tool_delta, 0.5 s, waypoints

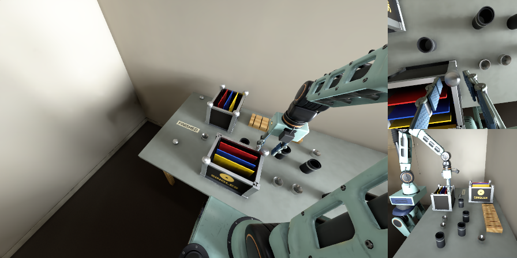R 317 494 277, 0 100 0, 93 0 -37, 52. Base. Head 28 52. Camera 698, 0 79 62, 100 0 0

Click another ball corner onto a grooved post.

R499495477500500499500 B500500500
